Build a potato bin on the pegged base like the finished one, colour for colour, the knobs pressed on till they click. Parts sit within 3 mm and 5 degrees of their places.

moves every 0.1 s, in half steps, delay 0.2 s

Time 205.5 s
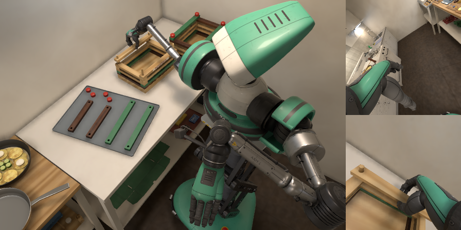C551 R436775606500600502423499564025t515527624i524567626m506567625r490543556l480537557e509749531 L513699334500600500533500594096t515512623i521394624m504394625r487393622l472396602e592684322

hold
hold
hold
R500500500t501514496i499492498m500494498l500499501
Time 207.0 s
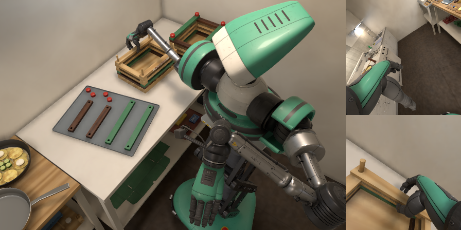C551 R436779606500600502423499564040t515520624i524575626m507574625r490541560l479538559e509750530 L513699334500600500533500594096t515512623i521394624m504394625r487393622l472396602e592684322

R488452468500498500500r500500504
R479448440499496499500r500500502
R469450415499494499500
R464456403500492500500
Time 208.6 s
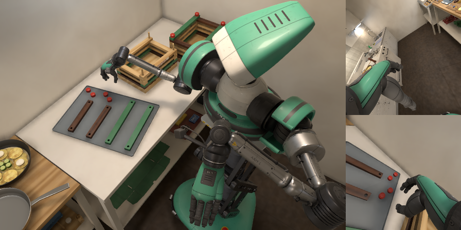C551 R408778532499600501412499547040t515519624i524575626m507574625r490540566l479539560e507763512 L513699334500600500533500594096t515512623i521394624m504394625r487393622l472396602e592684322

R462542399500492500500
R462542399500492500500
R462542399499492501500
R462540399499492501500
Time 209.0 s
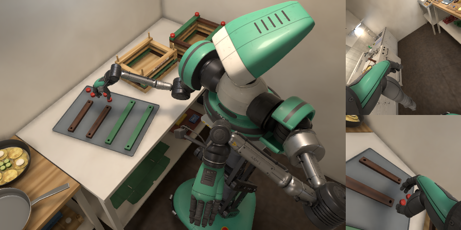C551 R400787510500600501409500542040t515519624i524575626m507574625r490540566l479539560e502766505 L513699334500600500533500594096t515512623i521394624m504394625r487393622l472396602e592684322

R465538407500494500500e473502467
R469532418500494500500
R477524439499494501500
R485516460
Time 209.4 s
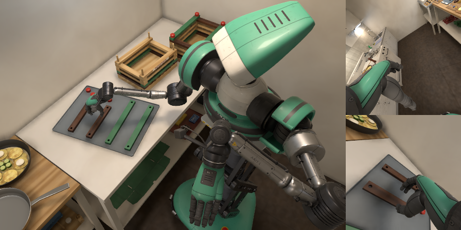C551 R392796490500600501407500537040t515519624i524575626m507574625r490540566l479539560e496766497 L513699333500600500533500594096t515512623i521394624m504394625r487393622l472396602e592684322

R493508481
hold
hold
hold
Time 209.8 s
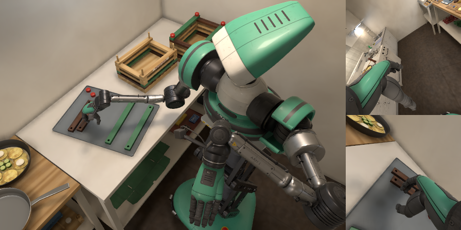C551 R390798484500600500407500536040t515519624i524575626m507574625r490540566l479539560e494766494 L513699334500600500533500594096t515512623i521394624m504394625r487393622l472396602e592684322

hold
R485498508
R465498515500498500500
R439498523
R421500531500496500500
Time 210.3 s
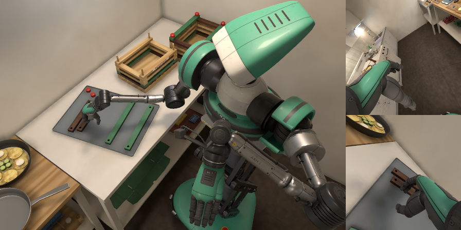C551 R389798485500600500407500536040t515519624i524575626m507574625r490540566l479539560e494766494 L514699334500600500533500594096t515512623i521394624m504394625r487393622l472396602e592684322

R413498534
R417498533500498500500
R436498526501498501500
R460498518500498503500
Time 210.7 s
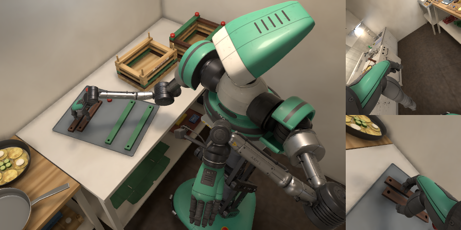C551 R371798491500600500406500534040t515519624i524575626m507574625r490540566l479539560e476756493 L513699334500600500533500594096t515512623i521394624m504394625r487393622l472396602e592684322

R482498508
hold
hold
R500500500
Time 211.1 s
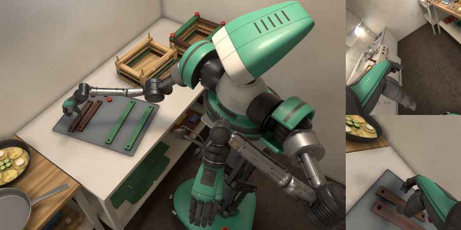C551 R364798494500600500405500533040t515519624i524575626m507574625r490540566l479539560e472753493 L513699334500600500533500594096t515512623i521394624m504394625r487393622l472396602e592684322

hold
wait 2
R502502504t500505500i500493499m500495500
R503506511t500511500i500488499m500489500
R505510518t500511500i500487500m500488500
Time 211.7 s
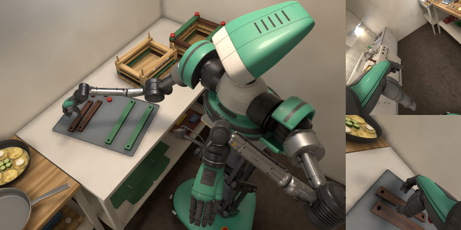C551 R364798495499600500405499533038t515520624i524574626m507573625r490540566l479539560e472753493 L513699334500600500533500594096t515512623i521394624m504394625r487393622l472396602e592684322

R507512519t500510500i500489500m500488500
R508514521t500509500i500496500m500495500
R507512522t500502500i500495500m500495500
R508512521t500503500
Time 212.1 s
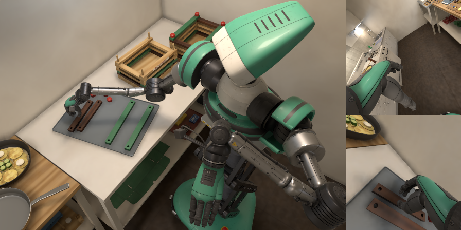C551 R365801498499600500405499533014t515531624i524560625m507560625r490540566l479539560e473753494 L513699334500600500533500594096t515512623i521394624m504394625r487393622l472396602e592684322

R508512518i500499499
R505508512t501513496i499495498m499494497r500501498l500500498
R502506510t500501500i500499500m500499500r500501500l501500500
R502504507t501507497i499495499m499496498r500500499l500500499
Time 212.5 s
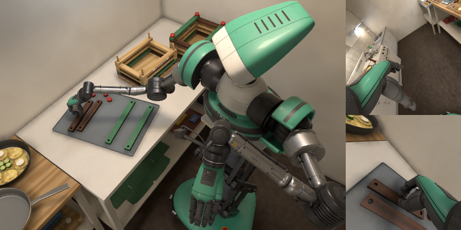C551 R366803503499600500405499533004t515537624i524557624m506556625r490540566l479539559e474754496 L513699334500600500533500594096t515512623i521394624m504394625r487393622l472396602e592684322

R503504506t501512496i499493498m500494498r500500497l500500498
R503506503t500497502i500502501m500502501r500500501l500500501
R503510500
R506508497r500500502
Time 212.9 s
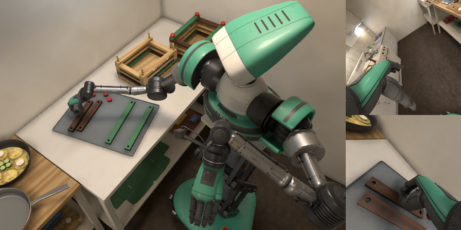C551 R367804504499600500406499533000t516544622i523553624m506552624r490540563l479539558e475754497 L513699334500600500533500594096t515512623i521394624m504394625r487393622l472396602e592684322

R512508495t500495501r500500501
R515508495t500495501i501503500
R517510493t500495501i501501500
R518510495
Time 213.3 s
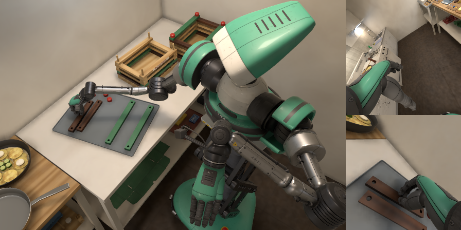C551 R368804503498600500406499533003t515538624i524557625m506556625r490540566l479539560e477756497 L514699334500600500533500594096t515512623i521394624m504394625r487393622l472396602e592684322

R519508493t499495501
R518508495
R515508495t499495501
R511510497i499499500
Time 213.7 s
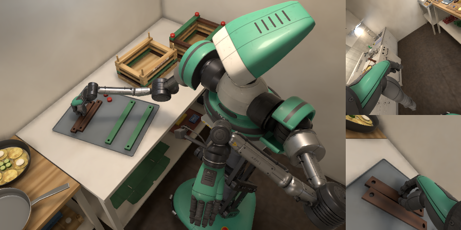C551 R372804502498600500406499533005t515537624i524558625m506556625r490540566l479539560e480758498 L514699333500600500533500594096t515512623i521394624m504394625r487393622l472396602e592684322

hold
R497508500t500499500
R490510505t500502500
R486508506
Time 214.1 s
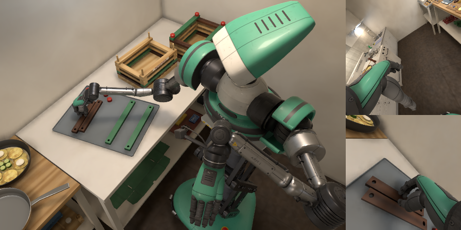C551 R372804502498600500406499533007t515534625i523556625m506556625r490540566l479539560e481758498 L514699333500600500533500594096t515512623i521394624m504394625r487393622l472396602e592684322

R485508505t501504499m500501500
R483508507t501505499
R483506507t501506499i501502501m500502501
R489502503i501503501m500501501
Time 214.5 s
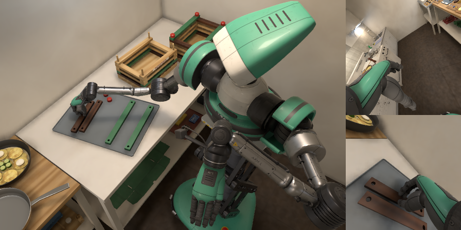C551 R370804503499600500406499533008t514533625i523555625m506556625r490540566l479539560e478757497 L514699333500600500533500594096t515512623i521394624m504394625r487393622l472396602e592684322

R497498500t502507498
R500498500
R500498500
Rt500498500
